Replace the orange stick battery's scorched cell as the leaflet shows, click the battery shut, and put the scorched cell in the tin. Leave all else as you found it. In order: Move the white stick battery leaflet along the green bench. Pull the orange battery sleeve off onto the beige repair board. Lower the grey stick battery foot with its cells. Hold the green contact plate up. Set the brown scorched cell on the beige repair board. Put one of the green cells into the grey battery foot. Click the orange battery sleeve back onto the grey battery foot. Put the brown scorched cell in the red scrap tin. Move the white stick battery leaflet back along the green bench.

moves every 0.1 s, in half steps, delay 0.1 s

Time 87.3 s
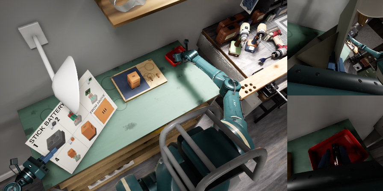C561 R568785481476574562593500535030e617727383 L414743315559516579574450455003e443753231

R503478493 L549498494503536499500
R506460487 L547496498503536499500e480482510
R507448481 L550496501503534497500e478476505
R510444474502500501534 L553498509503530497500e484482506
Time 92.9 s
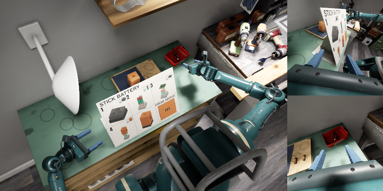C561 R581760447472562573593500536064e656712362 L456743328565539565573493432070e442752228

L497496492503496508500
L500500500
hold
hold
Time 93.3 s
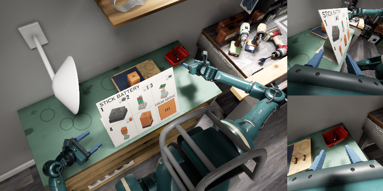C561 R581760447472562573593500536064e656712362 L456742326561541568575500434070e445752224

hold
hold
hold
hold
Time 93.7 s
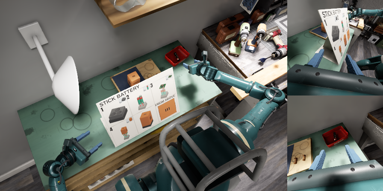C561 R581760447472562574593500536064e655712362 L456742326561541568575500434070e444752224

hold
hold
hold
hold
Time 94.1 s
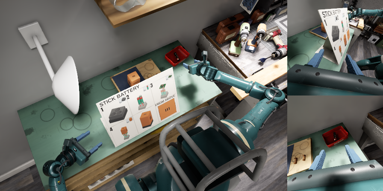C561 R581760447472562574593500536064e655712362 L456742326561541568575500434070e444752224

done
